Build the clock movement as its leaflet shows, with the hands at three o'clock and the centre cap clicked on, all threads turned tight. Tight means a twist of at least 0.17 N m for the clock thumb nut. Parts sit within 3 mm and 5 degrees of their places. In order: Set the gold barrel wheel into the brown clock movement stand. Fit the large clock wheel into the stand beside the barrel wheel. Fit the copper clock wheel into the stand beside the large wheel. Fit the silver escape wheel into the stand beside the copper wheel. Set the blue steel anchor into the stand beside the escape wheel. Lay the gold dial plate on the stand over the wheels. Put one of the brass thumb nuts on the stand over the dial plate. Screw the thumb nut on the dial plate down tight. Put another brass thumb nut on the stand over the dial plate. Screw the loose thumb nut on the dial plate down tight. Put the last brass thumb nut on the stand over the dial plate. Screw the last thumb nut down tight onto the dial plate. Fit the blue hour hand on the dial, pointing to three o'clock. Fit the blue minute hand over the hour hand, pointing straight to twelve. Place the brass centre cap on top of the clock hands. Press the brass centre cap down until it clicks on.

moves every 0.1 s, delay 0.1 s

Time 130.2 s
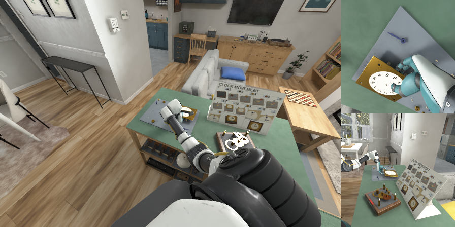C546 R523659399540540582483591463028t515526624i524568625m507568626r490540566l479539560e530625297 E465546

R498493495517500493500
R498495496511500495500m499499499
R499497498m500499500
Ri499499500
hold
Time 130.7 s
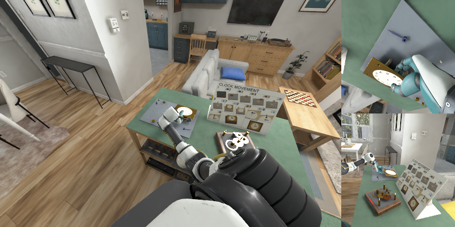C546 R522657399542524587489597478028t515526624i524568625m506568625r490540566l479539560e529628292 E465546

Rm500499500
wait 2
Ri500498500
R500497499
Ri501498500m501498500
hold
Rm500499500
hold
Rt500505500
hold
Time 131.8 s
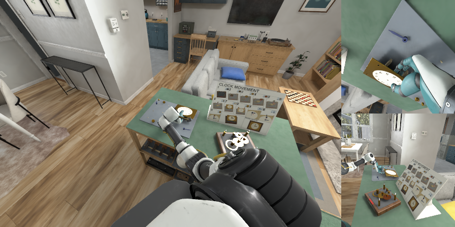C546 R522657399542524587489597478026t515526624i524567626m506567626r490540566l479539560e529628292 E465546

Rt500505500
Rt500505500
Rt500505500
hold
Rt500504500
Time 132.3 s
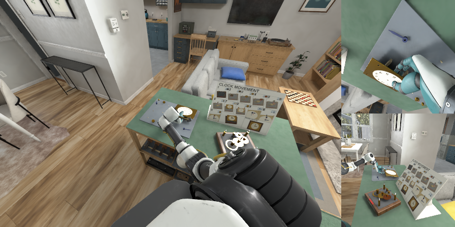C546 R522657399542524587489597478019t515534625i524567626m506567626r490540566l479539560e529628292 E465546

Rt500504500
Rt500504500
Rt500504500
Rt500504500
Rt500504500
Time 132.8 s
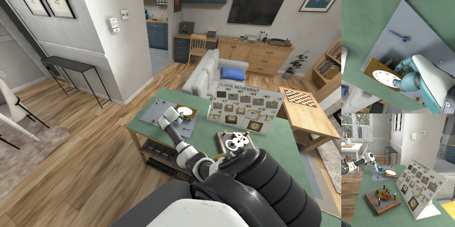C546 R522657399542524587489597478013t515540625i524567626m506567626r490540566l479539560e529628292 E465546

Rt500503498i499496499m500497499l500500499
Rt501513494i499491498m500492497r500500497l500501498
Rt503524487i498485495m499486494l501500497
Rt504528484i498483494m499485493r500500497l501500497
Rt504524486r500500497l501500497
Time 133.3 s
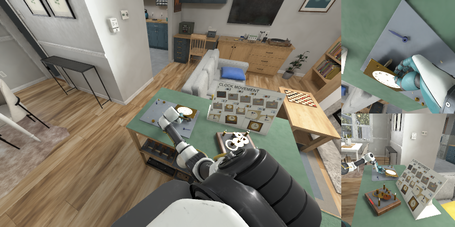C546 R522657399542524587489597478000t516549621i524562624m506562623r490540564l479539558e529628292 E465546

Rr500500497
R500496498502500499500r500500497l500500498
R500493498506500497500r500500497l500500498
R500489498510500495500l500501498
R499486498513500494500r500501497l500501498
R499483498516500493500
